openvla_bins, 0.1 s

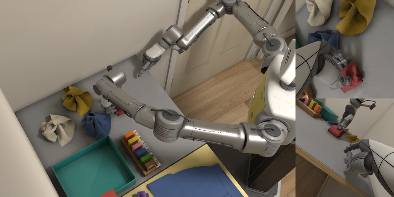R -1 -151 1843, -32 66 68, -72 29 -63, 0, tips 27 86 101, 32 119 131, 5 44 71, -10 41 63. L -155 22 1693, 36 26 90, 78 -62 -14, 25, tips 15 -30 134, 25 -71 136, 7 -71 135, -11 -72 131. Base. Camera 1504, 6 -52 -85

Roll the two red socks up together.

128 128 128 128 128 128 0 128 128 128 128 128 128 128 128 128 128 128 128 127 128 128 125 124 130 70 127 129 128 128 127 128 128 127 128 128 127 128 128 128 128
